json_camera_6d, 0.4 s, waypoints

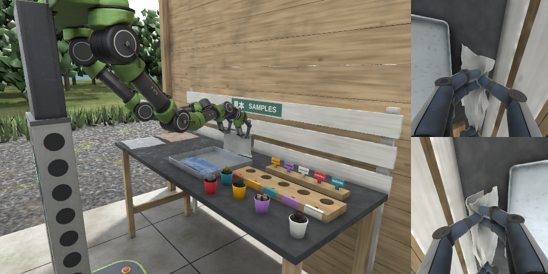R 233 -8 1499, 40 77 50, -70 60 -38, 0, tips 0 -5 141, 12 6 144, -12 7 144. L 138 -38 1626, 39 78 49, 70 -60 39, 0, tips 0 6 142, 12 -5 144, -12 -5 144. Base. Camera 1320, -1 -97 -25
{"right": {"position": [0.233, -0.008, 1.499], "rotation": [0.591, 0.197, -0.782, -0.702, 0.604, -0.378], "gripper": 0.000, "thumb": [0.000, -0.005, 0.141], "index": [0.012, 0.006, 0.144], "middle": [-0.012, 0.007, 0.144]}, "left": {"position": [0.138, -0.038, 1.626], "rotation": [-0.596, -0.193, 0.780, 0.701, -0.598, 0.388], "gripper": 0.000, "thumb": [0.000, 0.006, 0.142], "index": [0.012, -0.005, 0.144], "middle": [-0.012, -0.005, 0.144]}, "base": [0.000, 0.000, 0.000]}

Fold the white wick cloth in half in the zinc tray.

{"right": {"position": [0.231, 0.014, 1.504], "rotation": [0.591, 0.196, -0.782, -0.701, 0.605, -0.378], "gripper": 0.000, "thumb": [0.000, 0.015, 0.129], "index": [0.012, -0.011, 0.135], "middle": [-0.012, -0.011, 0.135]}, "left": {"position": [0.136, -0.017, 1.629], "rotation": [-0.595, -0.193, 0.780, 0.701, -0.599, 0.387], "gripper": 0.000, "thumb": [0.000, -0.015, 0.129], "index": [0.012, 0.011, 0.135], "middle": [-0.012, 0.011, 0.135]}, "base": [0.000, 0.000, 0.000]}
